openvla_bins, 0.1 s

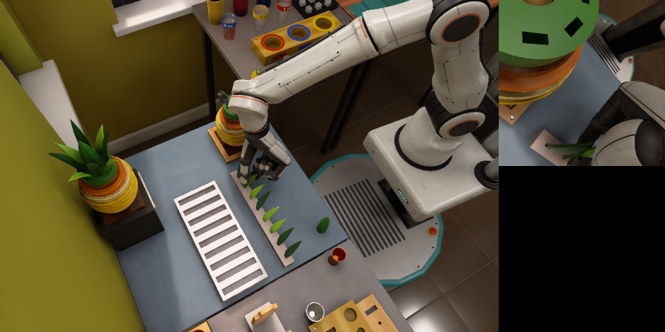R -2 38 1039, -36 79 49, 76 -4 64, 0, tips 21 56 176, 23 76 178, 9 62 94, -14 58 84, -30 58 76. Base. Camera 982, 4 -48 -88

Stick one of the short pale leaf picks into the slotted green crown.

128 126 125 128 128 128 0 128 128 128 128 128 128 128 128 127 128 128 128 128 129 126 128 128 128
